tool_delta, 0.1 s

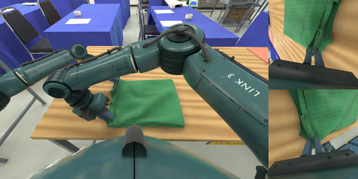R -99 388 199, 45 89 -1, 89 -45 0, 11. L -95 387 412, 67 74 -1, -74 67 2, 11. Base. Head 0 48. Camera 1229, 0 74 67, 100 0 0

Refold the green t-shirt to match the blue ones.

R500500499503500500505 L500501499498500500505 B500500500
